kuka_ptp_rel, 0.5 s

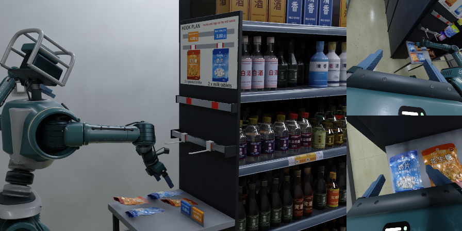R joints 86 11 -112 79 57 -58 -98, 585 -18 79, 51 2 -86, 4 -100 0, 110. L joints 107 133 -53 112 -39 91 -11, 184 466 485, 76 -43 -49, -32 -90 29, 110. Torso joints 387. Base. Camera -232 -1504 649, 50 85 -15, 86 -50 0

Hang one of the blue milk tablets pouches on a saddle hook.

R: PTP_REL {A1 -1.78, A2 -0.70, A3 -0.47, A4 -2.37, A5 -0.91, A6 1.50, A7 -0.37}
